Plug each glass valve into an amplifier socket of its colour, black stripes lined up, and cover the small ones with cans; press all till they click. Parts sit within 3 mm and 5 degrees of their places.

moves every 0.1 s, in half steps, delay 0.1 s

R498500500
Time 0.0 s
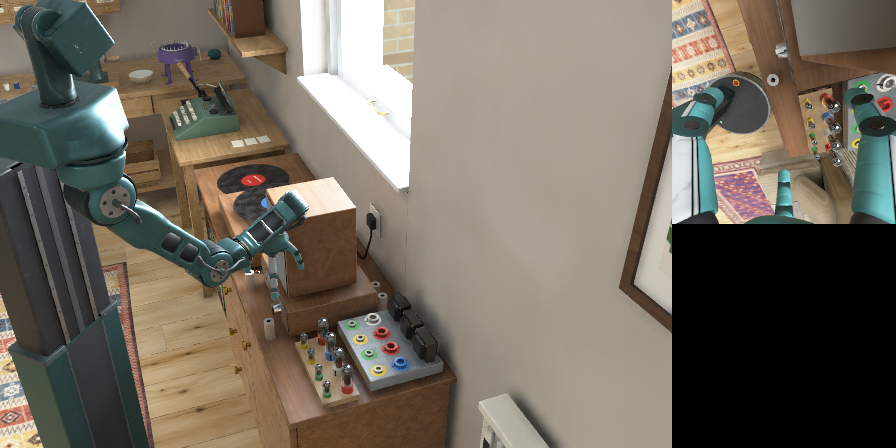C531 R450769623500600500591500458148t500416653i573542653m427542653e418721571

R497508497502500498500t500506500i495497500m505497500
R500516490503498493500t500512500i490494500m510494500
R502532475503498487500t500511500i490494500m510494500
R506542464504496481500t500508500i491495500m509495500
R506554445503490477500t500506500i491495500m509495500
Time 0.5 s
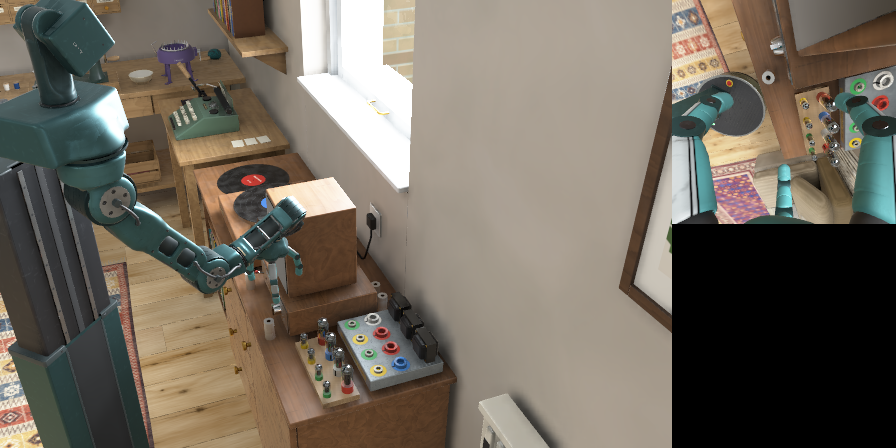C531 R451773620506600502591496459127t500428653i562536653m438536653e416723568

R509562430504484472500t500505500i491495500m509495500
R511564413502478471500t500506500i491495500m509495500
R510560401497474470500t500507500i491495500m509495500
R510552393493470471500t500508500i490494500m510494500
R508546391492466473500t500508500i490494500m510494500
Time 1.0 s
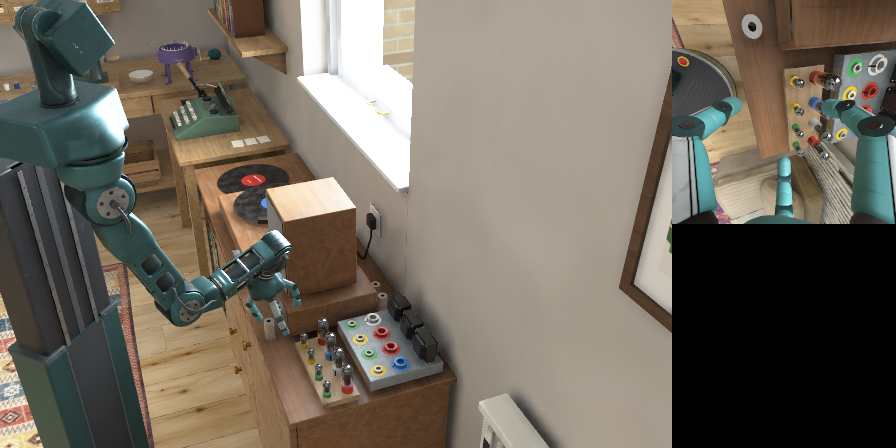C531 R455788599529596507593474475099t500438653i549528653m452528653e403734552

R507538390491464478500t500508500i490494500m510494500
R507534388487462480500t500508500i490494500m510494500
R509528385484462483500t500508500i489494500m511494500
R507522386482462486500t500510500i489494500m511494500
R506514384481462488500t500512500i495497500m505497500
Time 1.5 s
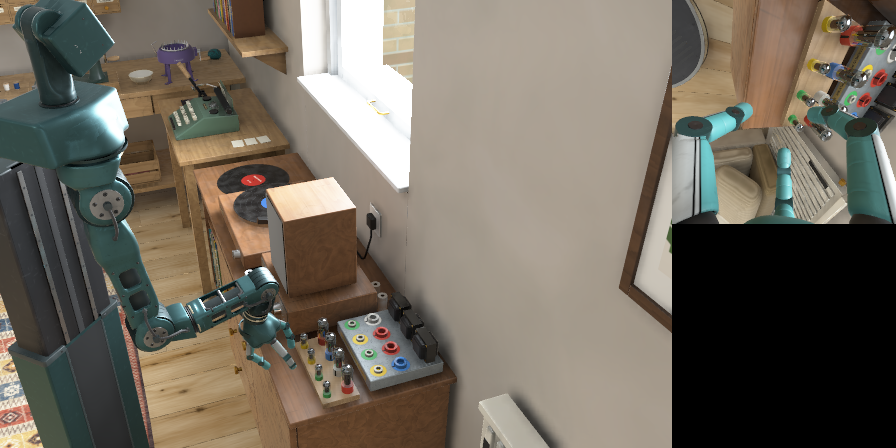C531 R458796570543590510590456509066t500451653i533519653m467519653e389738538

R506508384480460492500t500512500i495497500m505497500
R506502384477460497500t500513500
R506498384473462500500t500507498i489494497m511494497
R506492384472462502500t500520492i474485487m526485487
R506488384473462506500t500506499i495497498m505497498
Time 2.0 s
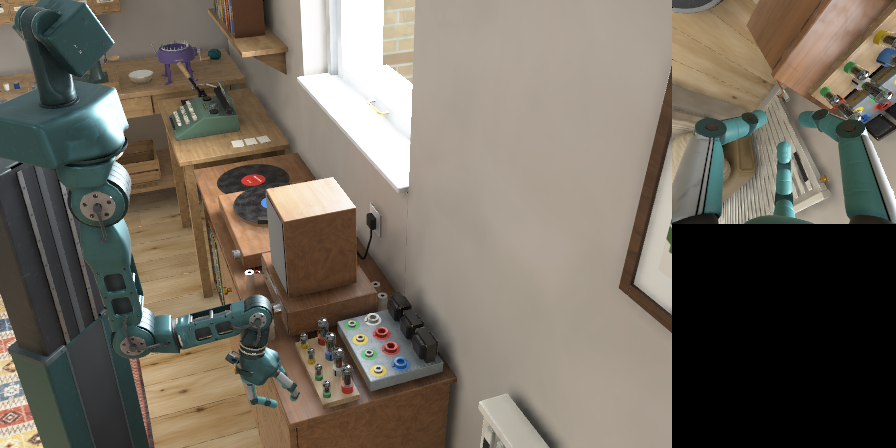C531 R460797540543590509578458547037t500469652i521512651m479512651e382739533

R507486386473464506500t500497502i510506503m490506503
R507484390473466506500
R506484402475470506500i509505503m491505503
R506484419479474507500
R505488439482480504500
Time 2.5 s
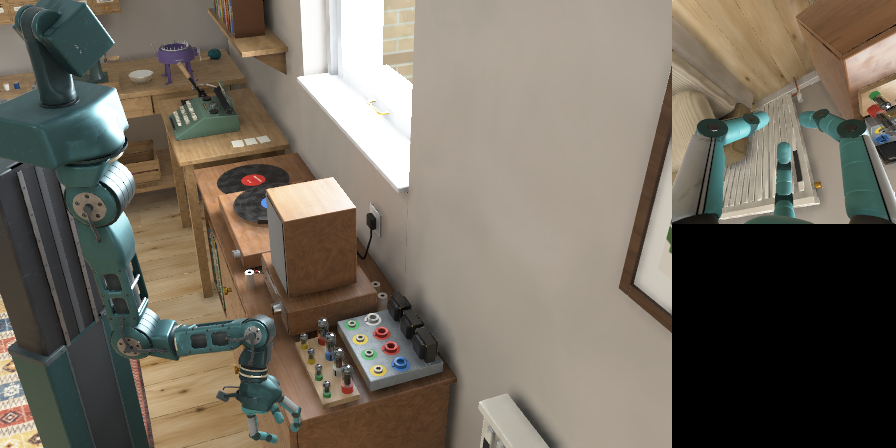C531 R461793512535594501561476576042t500470652i525515652m475515652e383739533

R503492458488486503500
R500496475492492502500
hold
hold
hold
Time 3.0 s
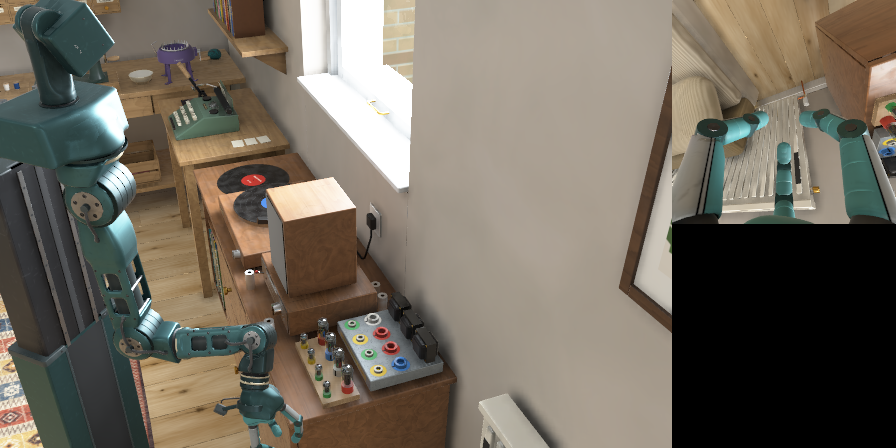C531 R462792504533594498554483582043t500470652i526515652m474515652e385739532

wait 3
R499502504
hold
hold
R496500501
B499500503
B497500510
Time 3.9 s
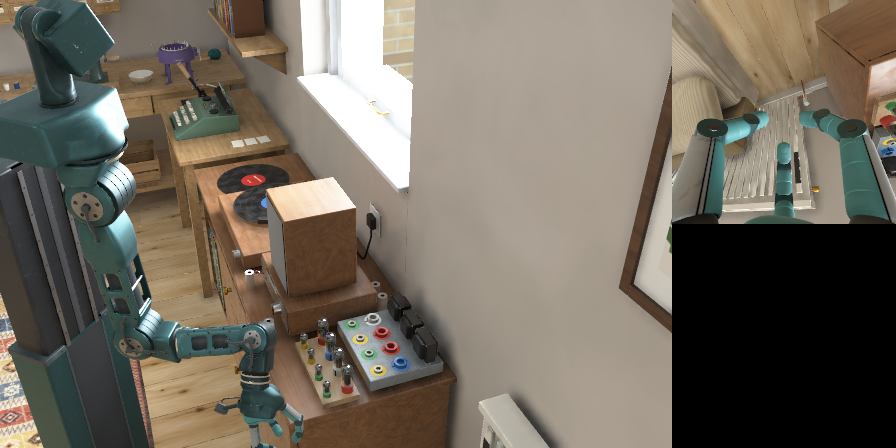C531 R462792504533594497554483582043t500470652i526515652m474515652e385739532

B494500520
B491500531
R497500505 B487500542
B484499551
B482499559
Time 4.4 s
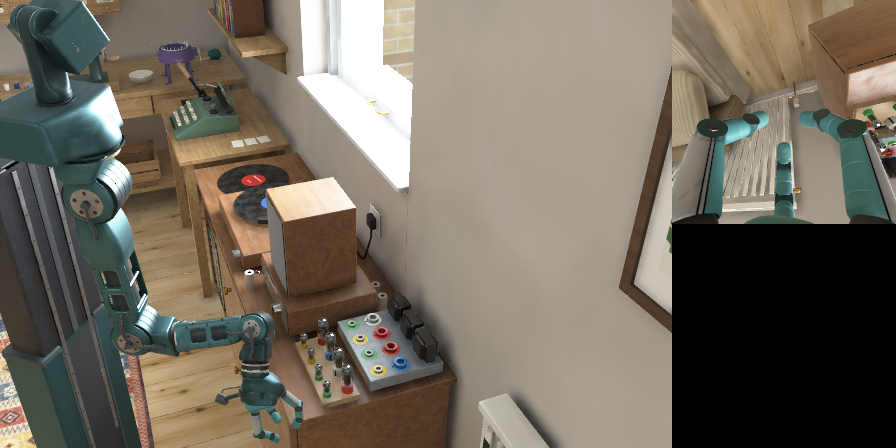C531 R461792516533594501546483587043t500470652i526515652m474515652e382739535

B480499566
B478499572
B477498578
R497500503 B475498583
B474498585
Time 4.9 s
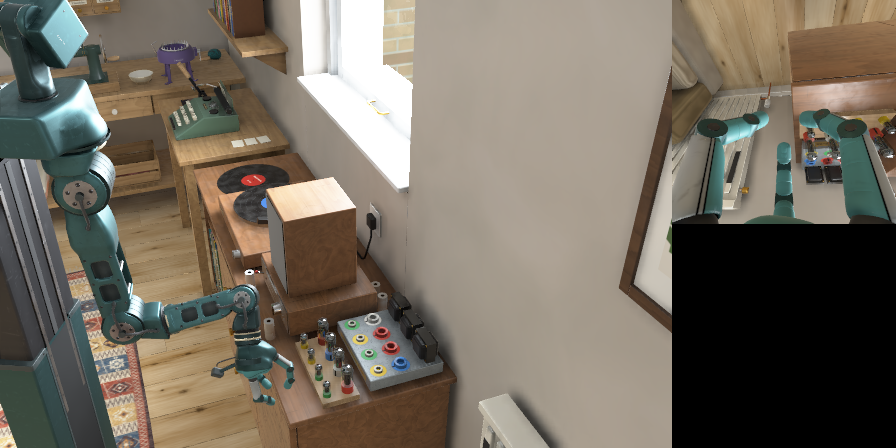C531 R454792545532594509523483596043t500470652i526515652m474515652e373739543

B473498587
B474497587
B474498584
B475498580
B476498576
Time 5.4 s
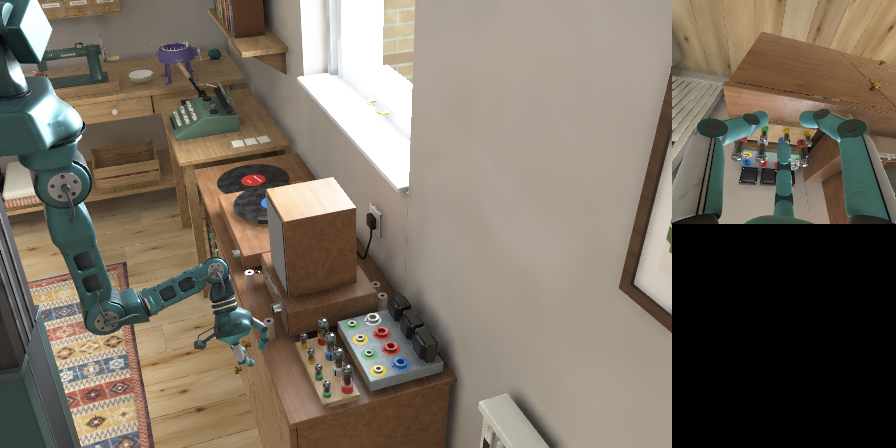C531 R436792576528594518493483598043t500470652i526515652m474515652e359739551

B478498573
B480498566
R500502498 B483499558
B485499549
B486499542
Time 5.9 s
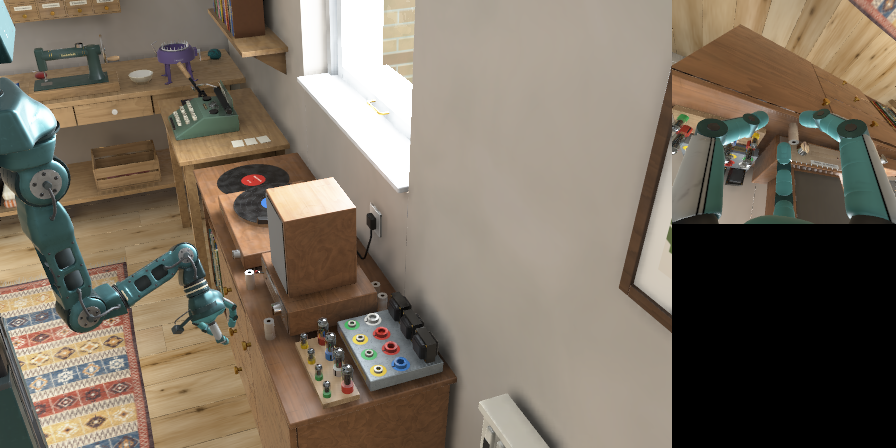C531 R416791594523594524470483594043t500470652i526515652m474515652e347739553

B489499533
B494499521
B498499510
R499506513 B504499501
B515499495
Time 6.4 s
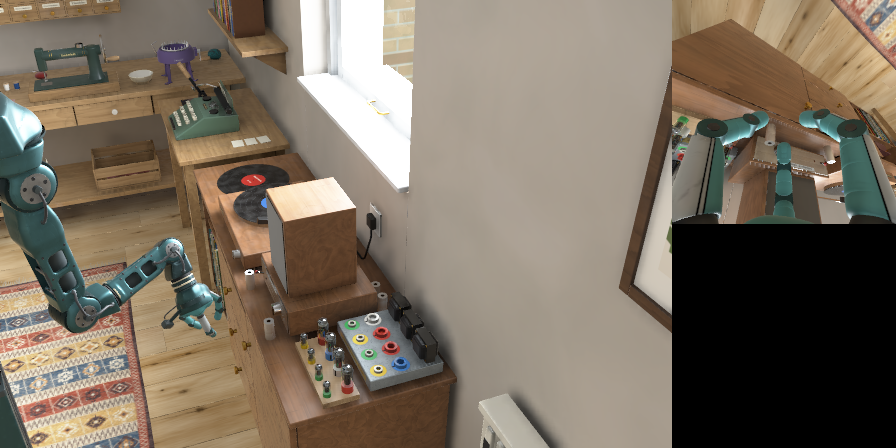C531 R407792602521594525462484591043t500470652i526515652m474515652e344739556

B529499491
B541499488
B552499486
B560499483
B566499480
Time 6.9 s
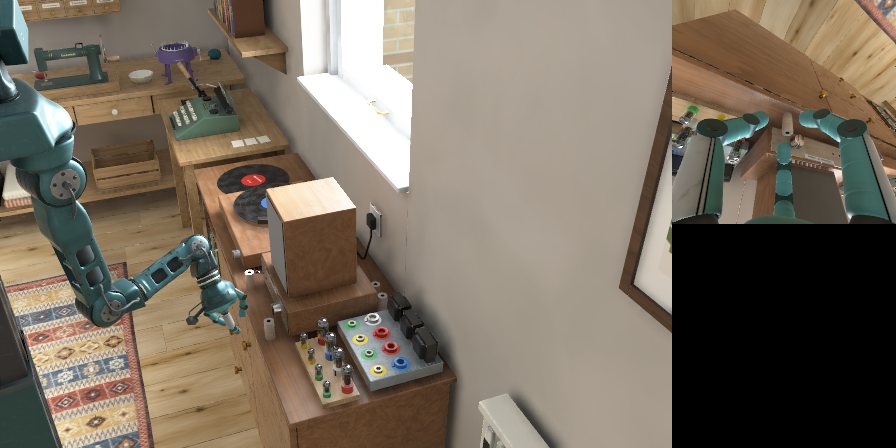C531 R426791605522594525467483593043t500470652i526515652m474515652e357739562

B566499478
R498500492 B565499477
B562499478
B555499481
B544499484
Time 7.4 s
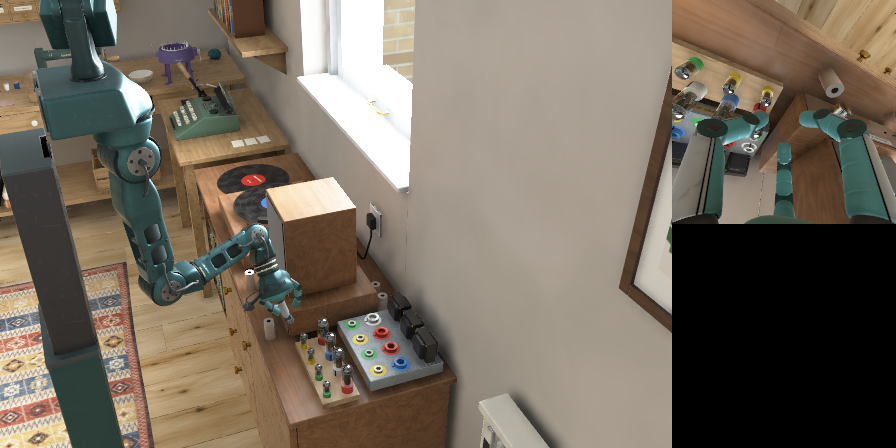C531 R461793616523595522474484595043t500470652i526515652m474515652e387739574

B532499489
B519500494
hold
hold
hold
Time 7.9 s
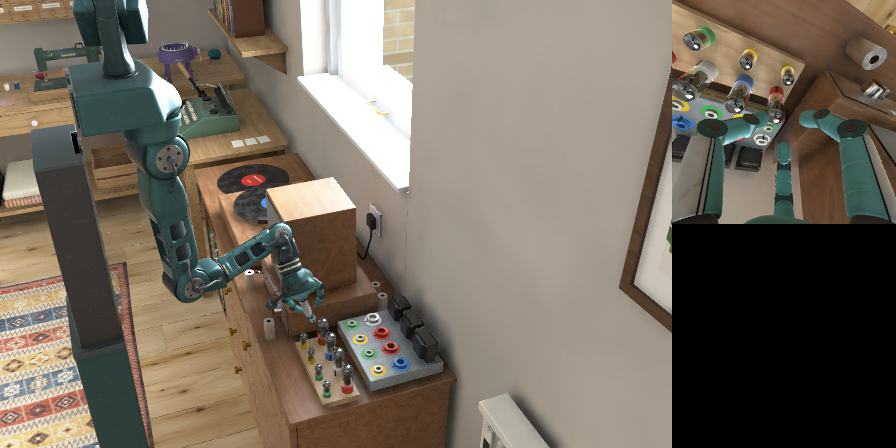C531 R473792616524594523476483596043t500470652i526515652m474515652e400739578

hold
hold
hold
hold
hold
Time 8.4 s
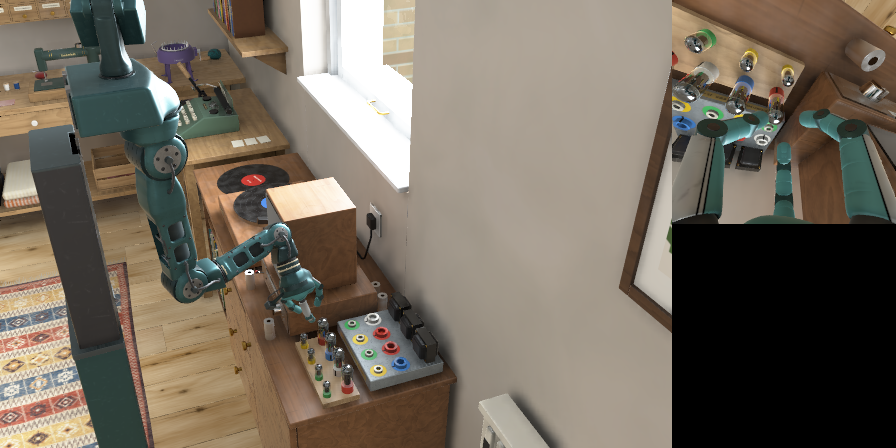C531 R473792615524594523477483596043t500470652i526515652m474515652e400739578

hold
hold
R502500498497492503500t500501500i499500500m501500500
R506502501493484504500t500503499i495497498m505497498
R513502503487472505500t500501500i499500500m501500500
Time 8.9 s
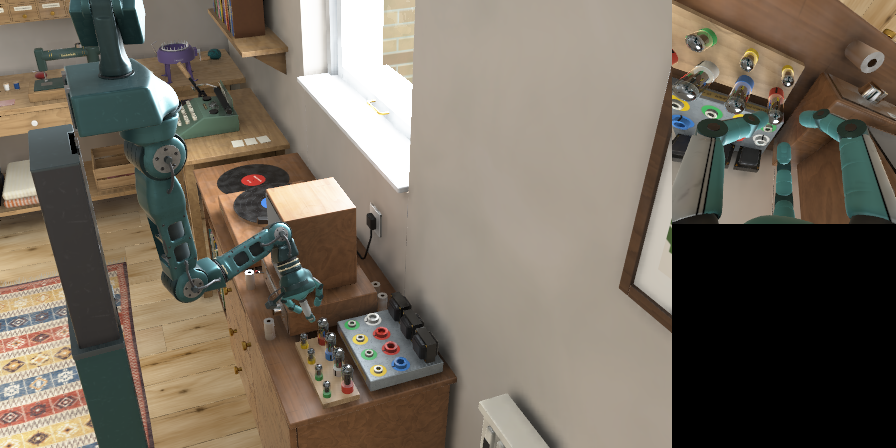C531 R473792615522595522473484595042t500471652i525515652m475515652e400739578

R517504504481462508500
R524504507479448509500
R528504508479440507500
R528508506482442502500
R522512505487450499500
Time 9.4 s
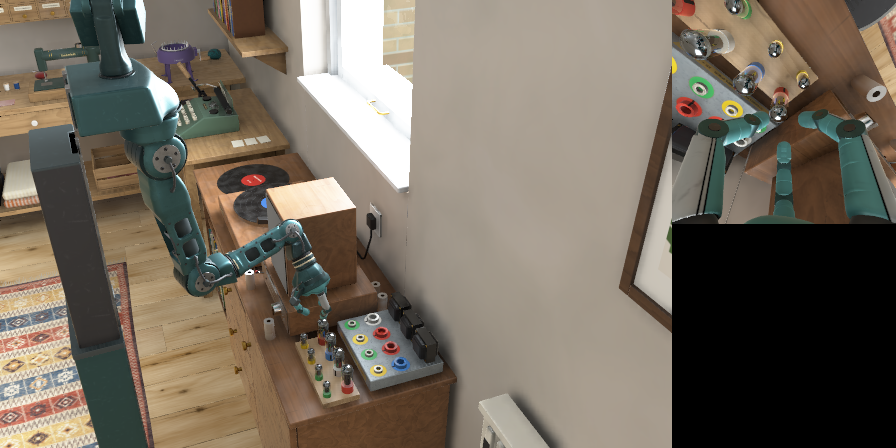C531 R479793617509599512438496578040t500471652i525514652m475514652e406738583

R511520504493468497500
R503522503498484498500
R498516500
hold
hold
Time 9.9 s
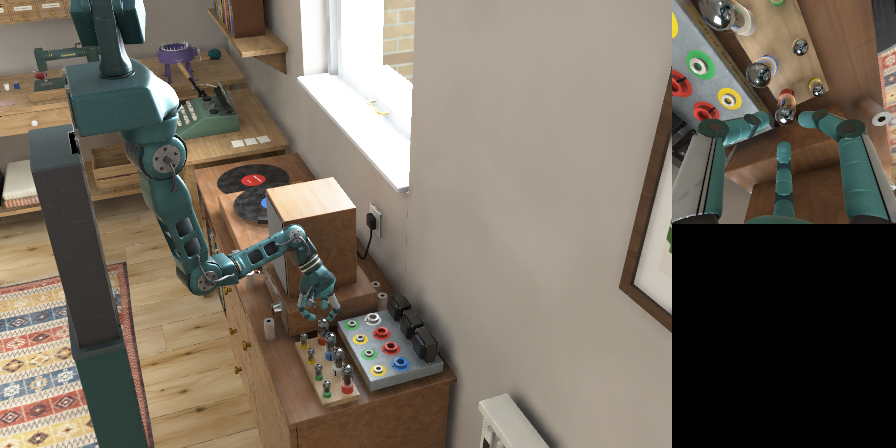C531 R482797618508599510423500564040t500471652i525514652m475514652e408738584

hold
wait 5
R498512498
R496526499
R496536499
R498540500t500502500i498499500m502499500
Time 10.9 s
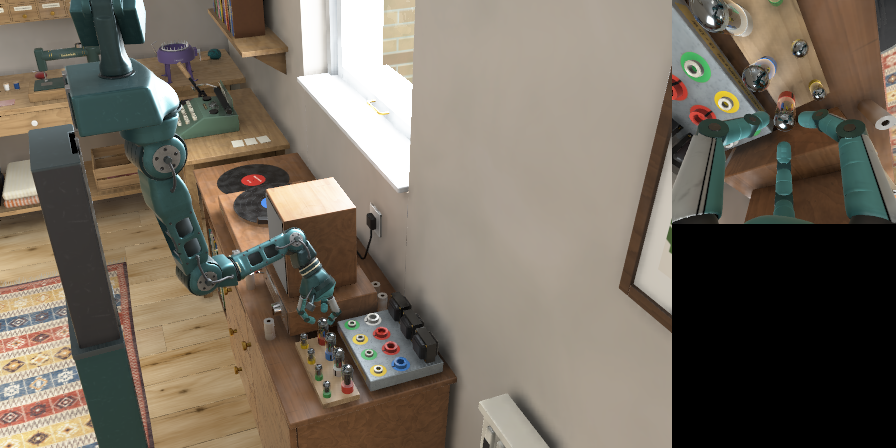C531 R482800618508599510423500564040t500471652i525514652m475514652e408738583

R498534500t500504500i496498500m504498500
R498524498t500504500
Rt500504500i496498500m504498500
Rt500504500i496498500m504498500
R498500498t500504500i496498500m504498500
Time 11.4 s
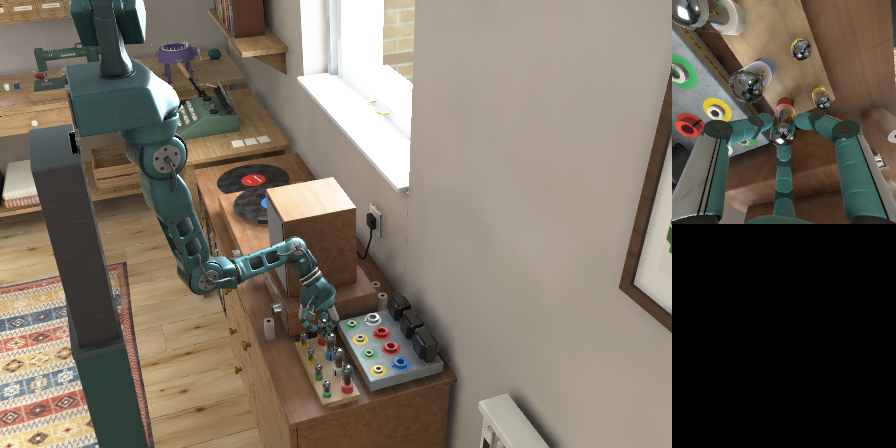C531 R482806618508599510423500564030t500476652i520512652m480512652e408738584

Rt500502500i496498500m501499500
Rt500505498i493496497m507496497
R498500498t500516492i480488488m521488488
R498492498t500526486i469482477m532481477
R498484500t500527484i467481474m534480474
R498476500i468481475m533481475
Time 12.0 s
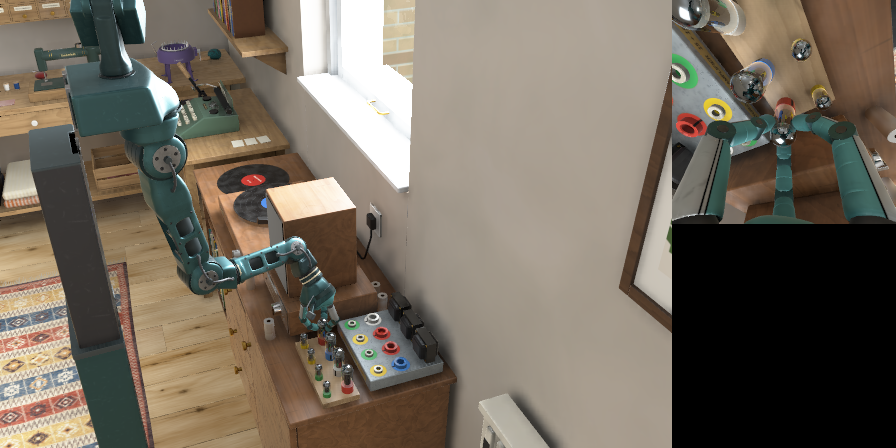C531 R482806618508599510423500564024t500479652i517510652m482510652e408738584

R498472498
R498480498
hold
hold
hold
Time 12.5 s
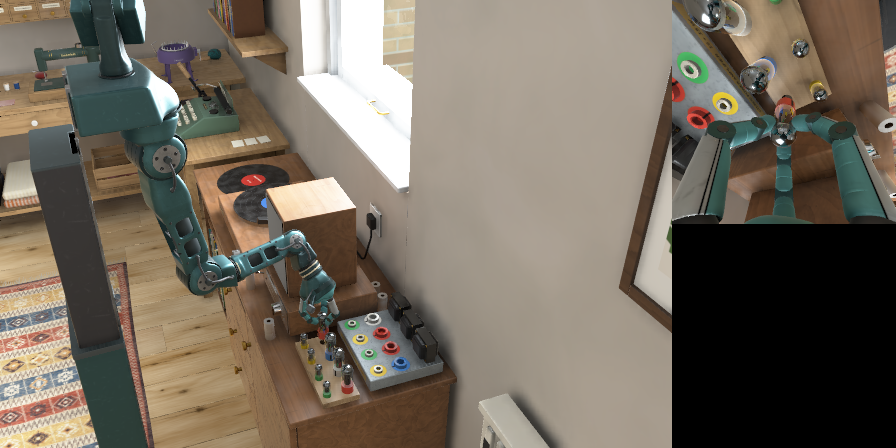C531 R482801618508599510423500564024t500480651i517510651m482510651e408738584

R506492499498502500500
R518480498498506500500
R536466498498512502500
R551458499497516505500
R574454499497520503500
R593454501498524502500
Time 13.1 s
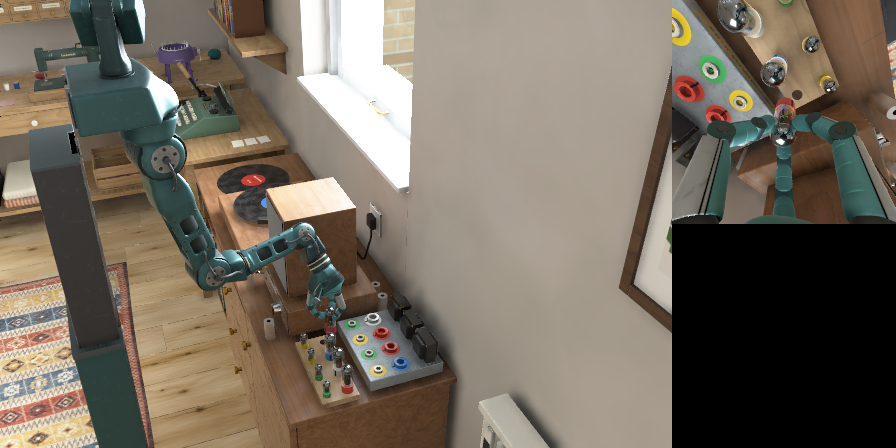C531 R488795618506599508428499569024t500480651i517510651m482510651e415736587

R605458501500526500500
R605464501500526498500
R590472500500522498500
R574476499500518498500
R549482497502512498500
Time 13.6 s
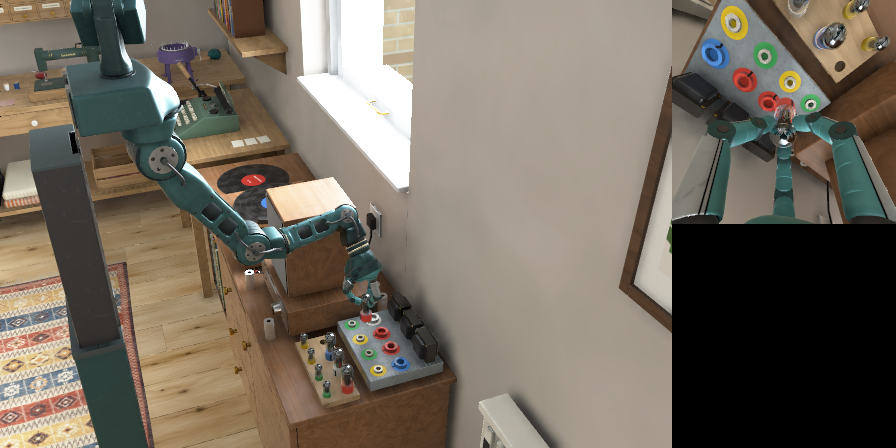C531 R514785618507600506444499583024t500480651i517510651m482510651e439724598

R530484497502508498500
R512492497
R502496498500502498500
hold
hold
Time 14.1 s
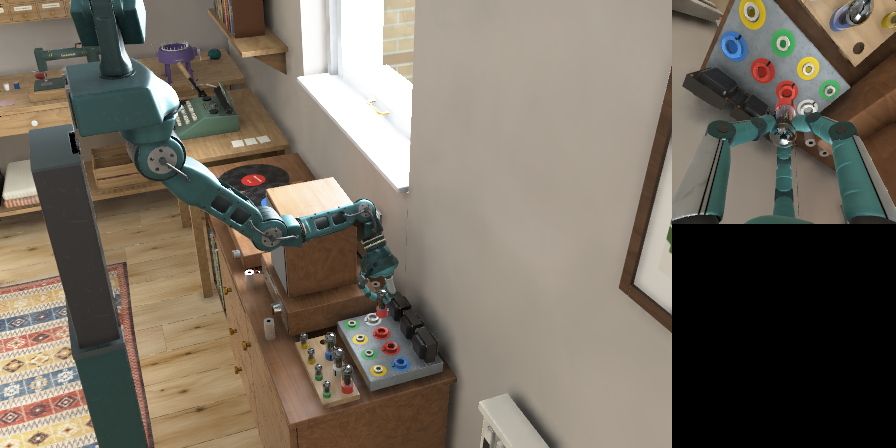C531 R523783618508599505450499587024t500480651i517510651m482510651e447718600

hold
R494508499e521490510
R495524497e521506510
R495540497e521520510
R495542497e521524510
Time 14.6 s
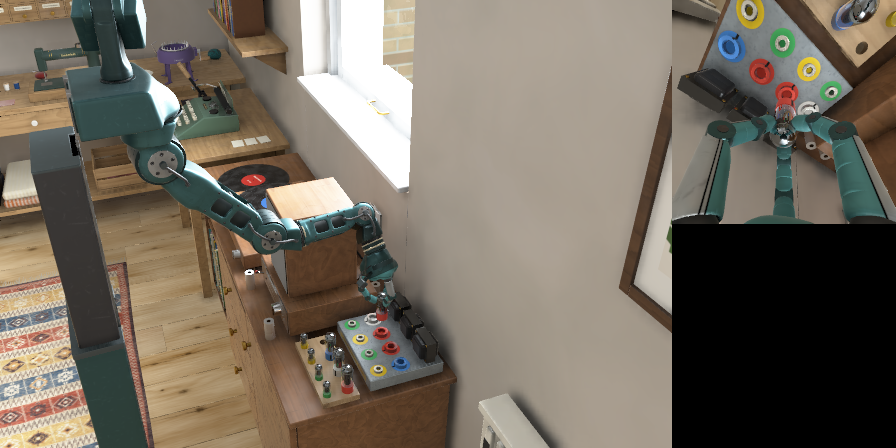C531 R523786618509599505450500587024t500480651i517510651m482510651e447720600

R496536499e521518510
R495520497e521504510
R495504497
hold
R493498497
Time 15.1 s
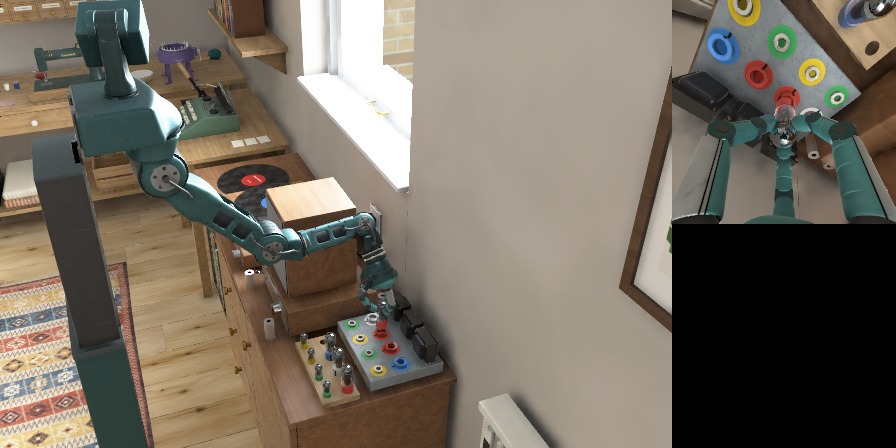C531 R523793618509599505450500587024t500480651i517510651m482510651e447728600

hold
hold
R495502497
R493504497
R493510497
R493514497
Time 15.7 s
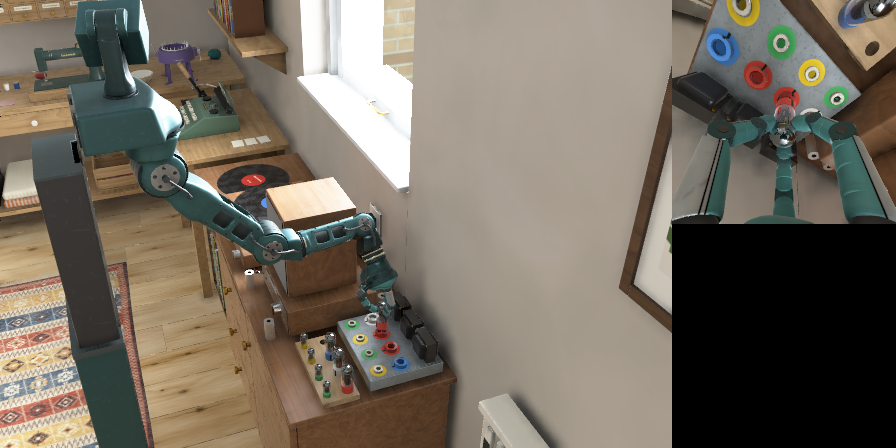C531 R523793618509599505450500587024t500480651i517510651m482510651e447728600

R495520497
R495526497
R493530497500498502500
R493532495
R491536496500500502500i469482478m532480476
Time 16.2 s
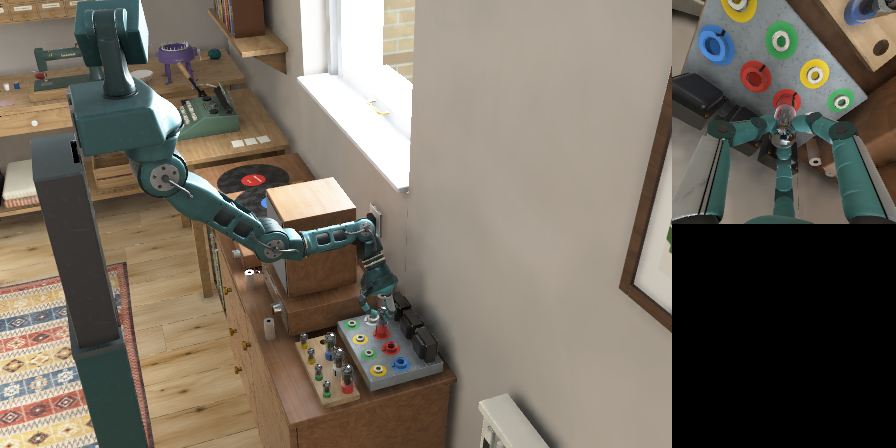C531 R523798619509599505450500587023t500480651i517510651m482510651e449726601

Ri468481477
R493532495
hold
hold
R493518495
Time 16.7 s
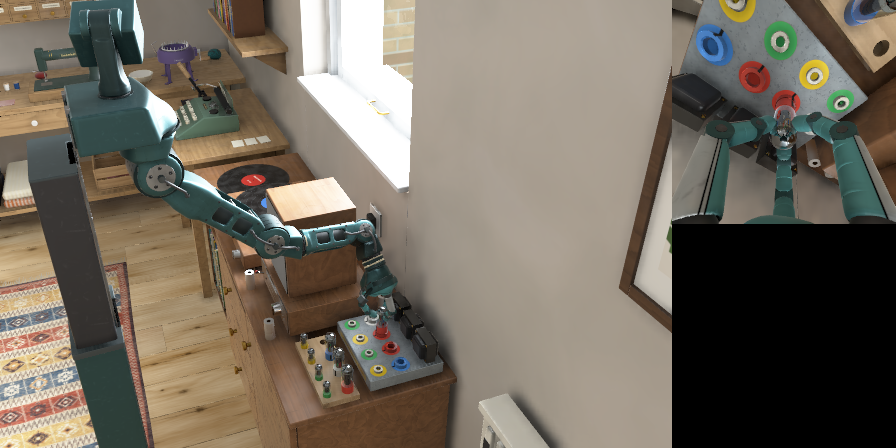C531 R523798619509599505450500587023t500480650i517510650m483510650e450724602

R493502495
R495496495
R495494495
R493494495
hold
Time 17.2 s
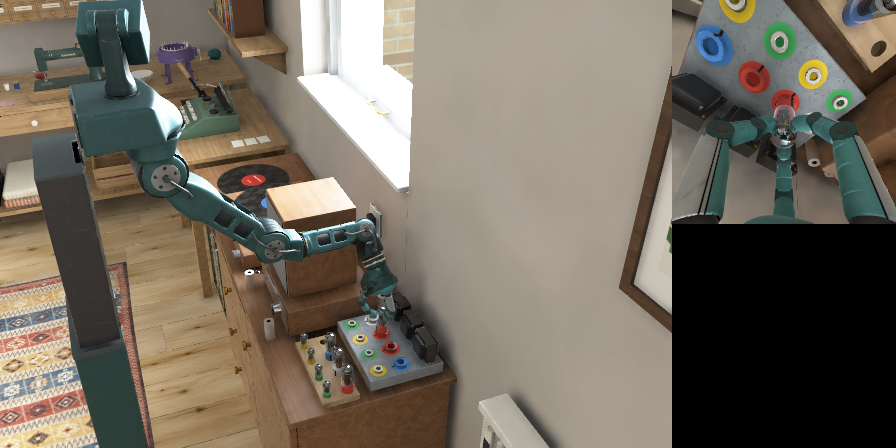C531 R523798619508600505450499587024t500480650i517510651m483510651e448727601

R495494495
hold
Rt500524487i470483479m530483479
R493496495t500511496i485492493m515491493
R493498495t500499500i499500500m500500501
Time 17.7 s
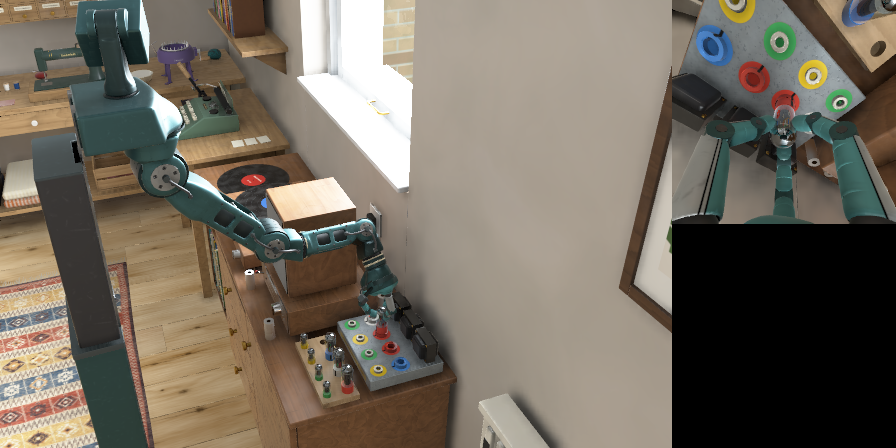C531 R523798619508600506450499587024t500479651i517510651m482510651e448727601

Ri501500500m499500500
Rt500499499i501501499m499501499
R495492495t500499499i501501499m499500499
R495480495t500497500i503502500m498501500
R495466497t500494501i506503501m495503500
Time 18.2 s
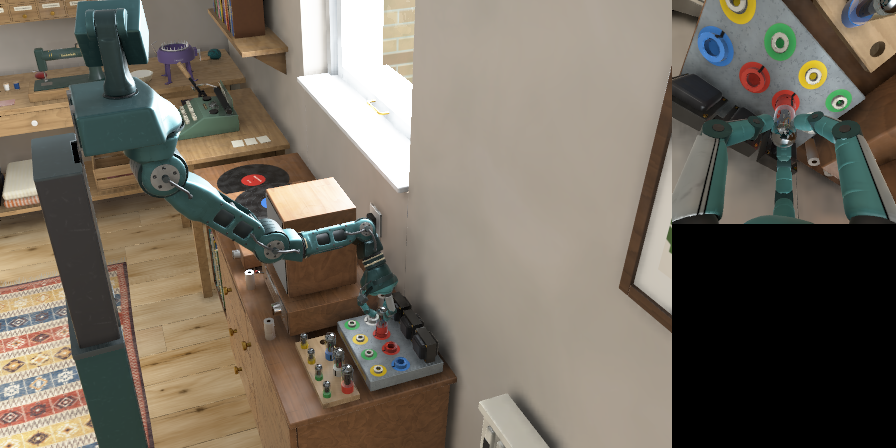C531 R523797618508600506450499587030t500477650i520511651m479512651e448727601

R493456497t500497501i504502501m496502500
R491454486502508500500t500498501m497502501
R485458471502518502500t500499501i501501501
R475472446503530503500
R462486425503540503500
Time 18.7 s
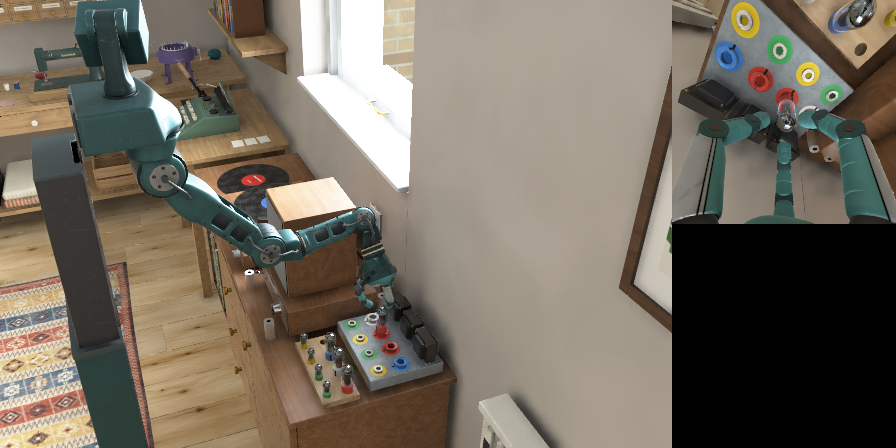C531 R521786615508599506457498590041t500472652i524514652m475515652e446729599

R452502406503548503500t500499500
R446512400503550503500
R443518396505550505500
R441522397505550503500
R446522406505548503500
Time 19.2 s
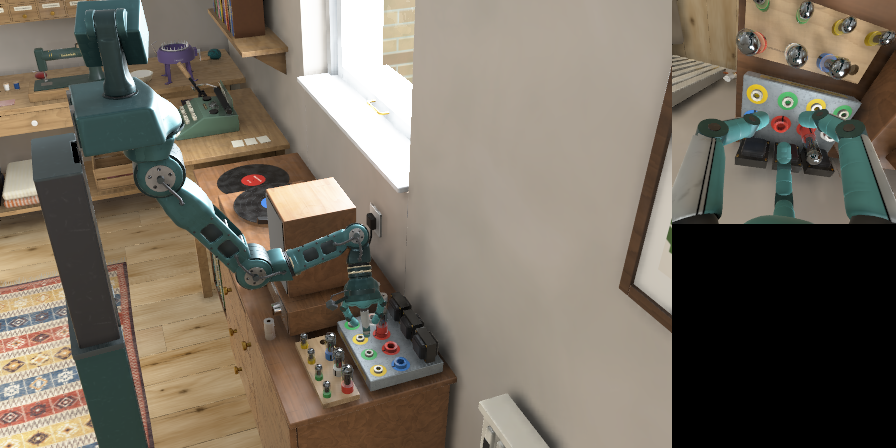C531 R509788591508599507498493600042t500471652i525514653m475515653e439736588

R449524413504544501500
R457524430504536501500
R463526447504528501500
R476526467502518502500
R488526482
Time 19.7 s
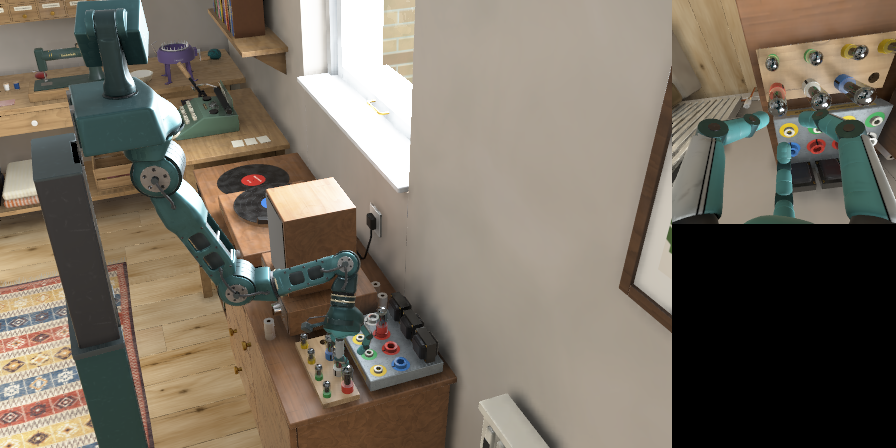C531 R499794573509599509531489594042t500471652i525514653m475515653e431742578

R495518495500502500500
hold
hold
R498512500498500500500
R498524500
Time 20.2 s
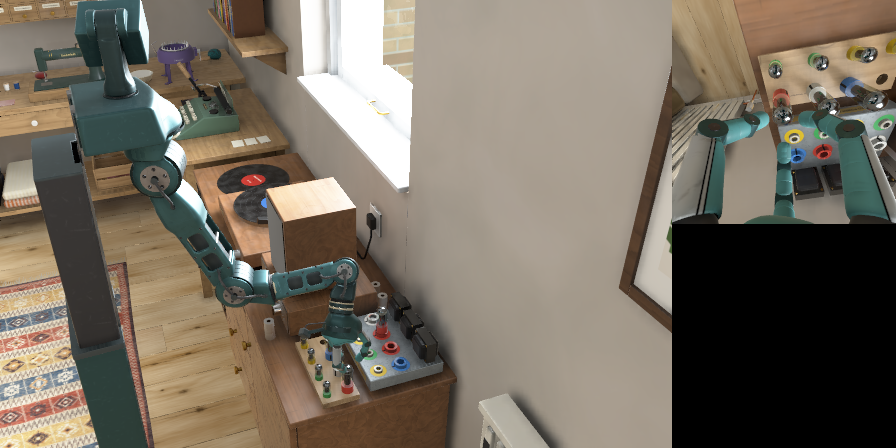C531 R498797571509599508533489594042t500471652i525514653m475515653e430742577

R498536500
R498540498t500502500i497498500m503499500
R496534499t500504500i495497500m504497500
R496522499m504497500
R496510499t500504501i495497500m505497500
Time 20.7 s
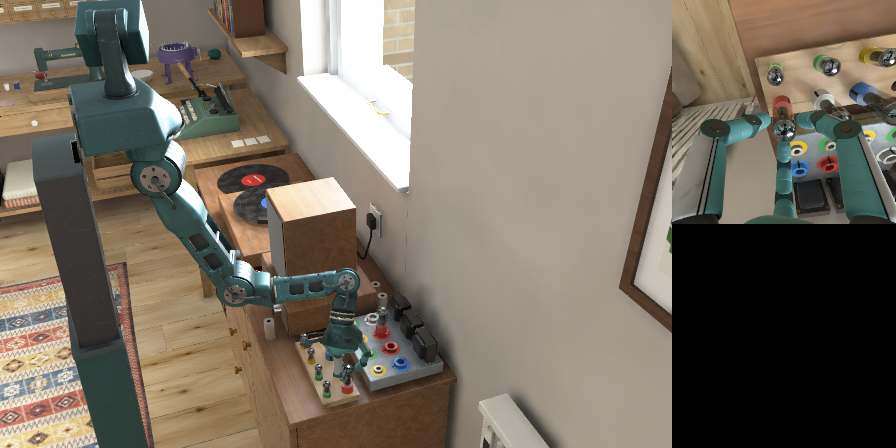C531 R498805571509599508533490594035t500474652i522512653m477513653e430742578

Rt500504501i495497500m505497500
Rt500505500i495497500m505497500
R498500498i499500500m500500499
Rt500511495i485492492m514492492
R498500498t500522488i472484481m528484482
